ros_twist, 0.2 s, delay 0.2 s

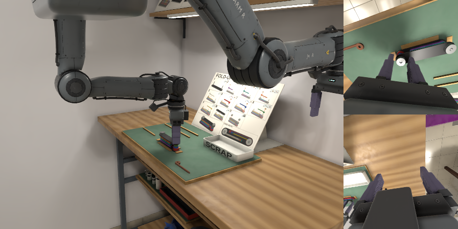R 636 -194 224, 0 0 -100, 0 -100 0, 94. L 368 235 64, 0 0 -100, 45 89 0, 35. Base. Camera -161 -628 452, 49 83 -28, 86 -51 0

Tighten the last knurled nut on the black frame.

right_twist: {linear: {x: 0.000, y: 0.000, z: 0.000}, angular: {x: 0.00, y: 0.00, z: 0.00}}
right_gripper: {position: 0.094}
left_twist: {linear: {x: 0.000, y: 0.001, z: 0.001}, angular: {x: -0.01, y: 0.00, z: 2.09}}
left_gripper: {position: 0.035}
cmd_vel: {linear: {x: 0.000, y: 0.000}, angular: {z: 0.00}}
